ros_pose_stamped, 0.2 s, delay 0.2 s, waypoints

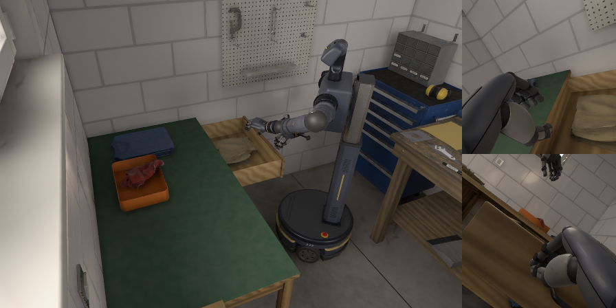R 313 -37 98, 42 61 -67, 38 55 74, 0, tips 15 41 124, 21 51 126, 4 50 125, -13 51 122, -27 53 109. L 426 233 368, 40 -37 -84, -84 22 -50, 39, tips 15 -20 124, 21 -73 125, 4 -74 125, -12 -74 122, -27 -76 109. Base. Camera 75 1807 1333, 24 -78 -58, -95 -30 1
right_pose: {position: {x: 0.3129, y: -0.0370, z: 0.0976}, orientation: {x: 0.273, y: 0.873, z: 0.385, w: 0.123}}
right_gripper: {position: 0.0000}
right_thumb: {thumb_x: 0.0149, thumb_y: 0.0415, thumb_z: 0.1237}
right_index: {index_x: 0.0210, index_y: 0.0512, index_z: 0.1259}
right_middle: {middle_x: 0.0043, middle_y: 0.0498, middle_z: 0.1245}
right_ring: {ring_x: -0.0126, ring_y: 0.0506, ring_z: 0.1220}
right_little: {little_x: -0.0275, little_y: 0.0529, little_z: 0.1090}
left_pose: {position: {x: 0.4256, y: 0.2331, z: 0.3678}, orientation: {x: -0.556, y: 0.780, z: -0.281, w: 0.057}}
left_gripper: {position: 0.0386}
left_thumb: {thumb_x: 0.0150, thumb_y: -0.0200, thumb_z: 0.1243}
left_index: {index_x: 0.0208, index_y: -0.0734, index_z: 0.1253}
left_middle: {middle_x: 0.0042, middle_y: -0.0737, middle_z: 0.1255}
left_ring: {ring_x: -0.0122, ring_y: -0.0737, ring_z: 0.1215}
left_little: {little_x: -0.0274, little_y: -0.0759, little_z: 0.1095}
base: {forward: 0.0000, left: 0.0000, turn_left: 0.000}

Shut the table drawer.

right_pose: {position: {x: 0.3116, y: -0.0395, z: 0.0976}, orientation: {x: 0.278, y: 0.874, z: 0.381, w: 0.119}}
right_thumb: {thumb_x: 0.0159, thumb_y: 0.0455, thumb_z: 0.1225}
right_index: {index_x: 0.0209, index_y: 0.0483, index_z: 0.1244}
right_middle: {middle_x: 0.0043, middle_y: 0.0495, middle_z: 0.1244}
right_ring: {ring_x: -0.0126, ring_y: 0.0505, ring_z: 0.1220}
right_little: {little_x: -0.0270, little_y: 0.0534, little_z: 0.1090}
left_pose: {position: {x: 0.4238, y: 0.2388, z: 0.3678}, orientation: {x: -0.556, y: 0.780, z: -0.281, w: 0.057}}
left_gripper: {position: 0.0387}
left_thumb: {thumb_x: 0.0150, thumb_y: -0.0192, thumb_z: 0.1242}
left_index: {index_x: 0.0208, index_y: -0.0736, index_z: 0.1250}
left_middle: {middle_x: 0.0040, middle_y: -0.0733, middle_z: 0.1255}
left_little: {little_x: -0.0273, little_y: -0.0756, little_z: 0.1092}
base: {forward: 0.0000, left: 0.0000, turn_left: 0.018}
